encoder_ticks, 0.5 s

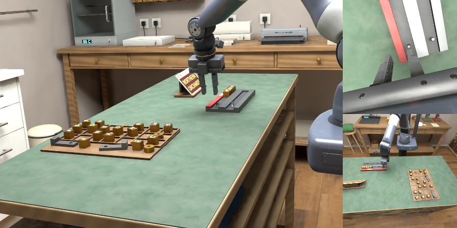R joints 20 49 75 -15 53 -105, 549 -221 929, 1 -22 -98, -100 -6 1, 30. Torso joints 541. Base. Camera 13 1096 1243, 45 -86 -26, -89 -45 -6
2270,2602,2902,1881,2647,858,30,541,0,0,2048

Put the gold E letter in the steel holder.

2090,2578,2939,1946,2676,1011,30,541,0,0,2048
